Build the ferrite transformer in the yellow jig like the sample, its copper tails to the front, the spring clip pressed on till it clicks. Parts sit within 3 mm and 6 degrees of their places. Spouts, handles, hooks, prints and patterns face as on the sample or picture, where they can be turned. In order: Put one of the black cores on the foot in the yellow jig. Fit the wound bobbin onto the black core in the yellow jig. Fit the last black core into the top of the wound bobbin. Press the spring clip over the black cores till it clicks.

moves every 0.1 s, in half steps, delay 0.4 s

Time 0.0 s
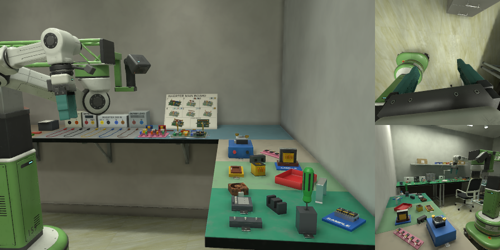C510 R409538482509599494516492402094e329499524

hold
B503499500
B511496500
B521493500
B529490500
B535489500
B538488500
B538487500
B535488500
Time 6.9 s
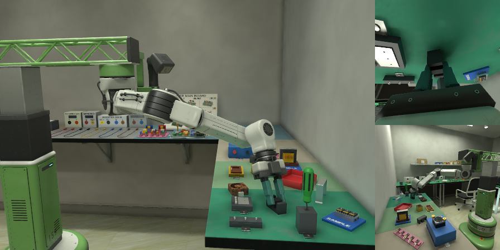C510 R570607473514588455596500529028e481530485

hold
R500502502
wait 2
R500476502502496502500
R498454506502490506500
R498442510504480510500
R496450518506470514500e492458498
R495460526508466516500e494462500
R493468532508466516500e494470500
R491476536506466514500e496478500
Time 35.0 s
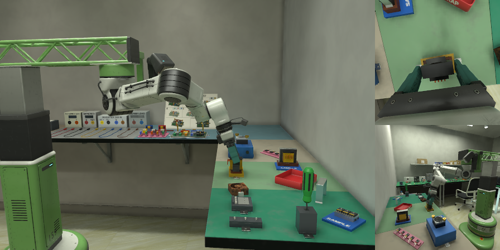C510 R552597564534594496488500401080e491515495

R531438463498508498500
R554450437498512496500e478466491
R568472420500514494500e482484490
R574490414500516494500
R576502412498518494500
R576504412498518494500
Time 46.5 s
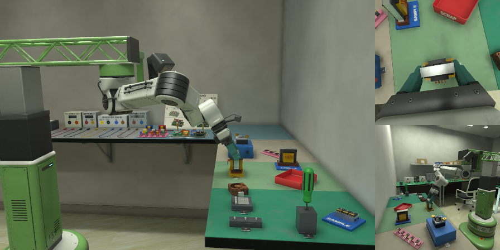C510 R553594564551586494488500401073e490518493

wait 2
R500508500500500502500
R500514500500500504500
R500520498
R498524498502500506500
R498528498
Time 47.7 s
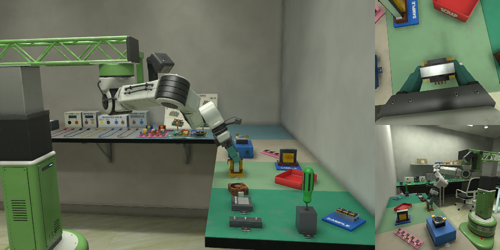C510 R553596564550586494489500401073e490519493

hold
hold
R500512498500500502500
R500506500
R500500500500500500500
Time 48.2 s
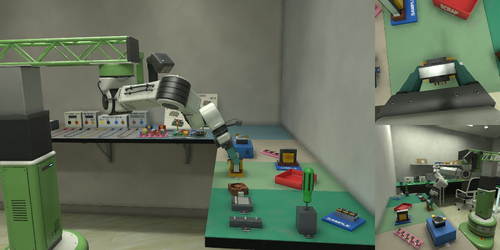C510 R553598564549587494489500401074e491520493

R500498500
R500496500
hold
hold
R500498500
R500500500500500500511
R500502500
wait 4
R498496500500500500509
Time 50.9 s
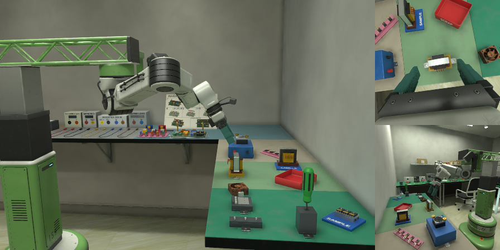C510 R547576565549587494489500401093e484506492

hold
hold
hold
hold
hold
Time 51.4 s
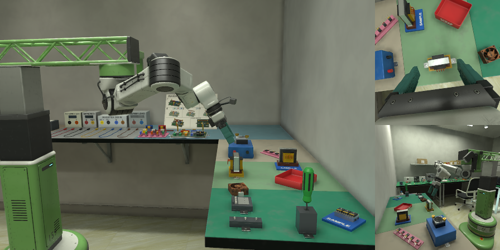C510 R547576565549587494489500401093e484506492

done
